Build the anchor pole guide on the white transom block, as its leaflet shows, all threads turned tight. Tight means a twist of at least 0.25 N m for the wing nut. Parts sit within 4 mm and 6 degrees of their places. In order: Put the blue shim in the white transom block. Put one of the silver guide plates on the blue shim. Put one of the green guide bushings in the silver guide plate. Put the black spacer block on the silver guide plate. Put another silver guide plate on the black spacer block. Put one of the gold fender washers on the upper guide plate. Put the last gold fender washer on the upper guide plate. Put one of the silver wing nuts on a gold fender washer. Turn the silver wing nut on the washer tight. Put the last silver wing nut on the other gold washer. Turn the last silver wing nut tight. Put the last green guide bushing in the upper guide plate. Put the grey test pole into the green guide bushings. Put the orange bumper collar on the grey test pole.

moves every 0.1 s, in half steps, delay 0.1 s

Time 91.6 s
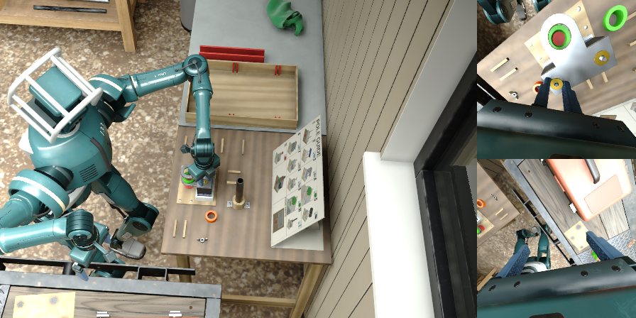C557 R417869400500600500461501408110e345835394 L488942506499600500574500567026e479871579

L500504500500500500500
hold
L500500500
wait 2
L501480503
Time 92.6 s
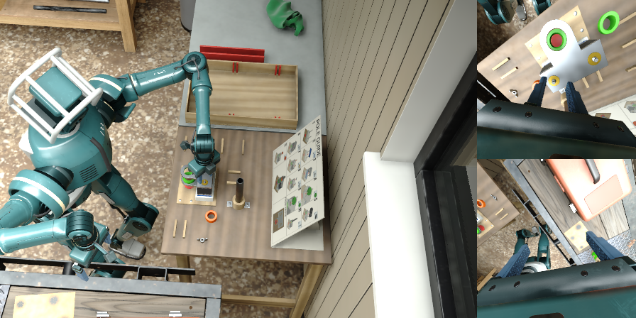C557 R417869400500600501461501408110e345835394 L487935513500600501570500571038e475869589

L492492620498470499500
L491506619500470500500
L492518617500468500500
L492532615500470500500
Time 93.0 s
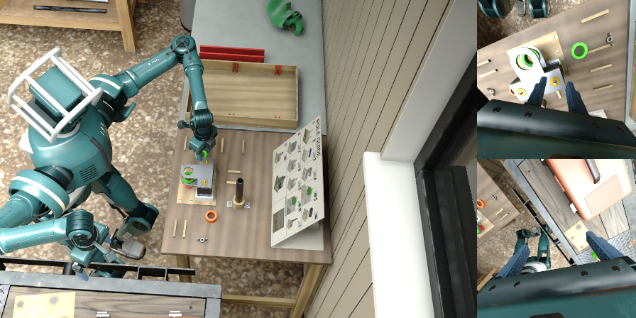C557 R417869400500600501461501408110e345835394 L486935537501600499553501585038e461874612

L492544613500472500500
L492554608500472500500
L493560602500474500500
L494564594500476500500
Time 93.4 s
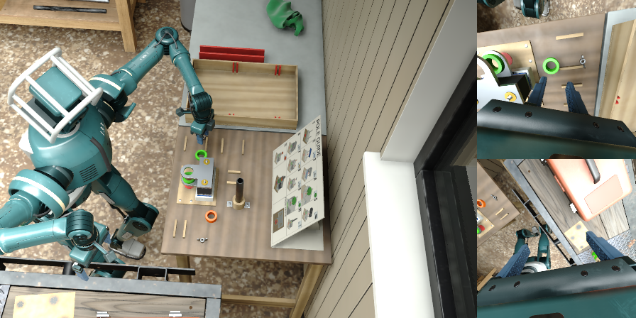C557 R417869400500600501461501408110e345835394 L484944560501600498535502594038e442883626

L495564580500478500500
L498556548
L499546520
L501526503
